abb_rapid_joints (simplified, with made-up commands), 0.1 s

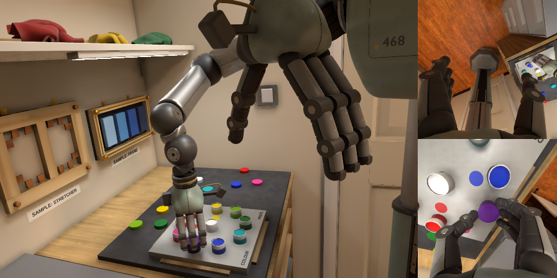R joints 44 68 -69 105 -71 -21 59, 409 -382 928, 0 2 -100, 48 88 2, 37, tips 0 -26 144, 23 23 146, 0 29 147, -23 24 146. L joints 125 6 -110 96 -71 33 -90, 486 -23 1264, 0 0 -100, 0 -100 0, 126, tips 0 76 145, 23 -74 147, 0 -74 147, -23 -74 147. Torso joints 920. Base. Camera 724 174 1357, -56 -79 -27, -80 60 -9
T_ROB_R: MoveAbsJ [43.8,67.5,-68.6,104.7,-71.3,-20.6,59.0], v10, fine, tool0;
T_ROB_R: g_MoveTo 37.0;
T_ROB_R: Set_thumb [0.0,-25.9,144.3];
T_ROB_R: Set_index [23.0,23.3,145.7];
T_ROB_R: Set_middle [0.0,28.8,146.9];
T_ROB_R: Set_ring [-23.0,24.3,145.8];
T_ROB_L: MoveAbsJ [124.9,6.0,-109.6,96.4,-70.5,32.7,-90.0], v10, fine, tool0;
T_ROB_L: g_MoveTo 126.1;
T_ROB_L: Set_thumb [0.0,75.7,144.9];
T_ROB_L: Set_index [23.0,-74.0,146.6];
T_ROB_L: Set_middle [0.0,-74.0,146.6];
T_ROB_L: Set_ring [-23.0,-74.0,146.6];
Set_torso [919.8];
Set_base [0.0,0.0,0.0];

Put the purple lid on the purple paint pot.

T_ROB_R: MoveAbsJ [43.9,67.3,-68.8,104.9,-71.8,-21.3,59.6], v10, fine, tool0;
T_ROB_R: g_MoveTo 22.4;
T_ROB_R: Set_thumb [0.0,-22.9,143.5];
T_ROB_R: Set_index [23.0,23.4,145.6];
T_ROB_R: Set_middle [0.0,23.7,146.0];
T_ROB_R: Set_ring [-23.0,23.6,145.8];
T_ROB_L: MoveAbsJ [124.9,6.0,-109.5,96.5,-70.6,32.7,-89.9], v10, fine, tool0;
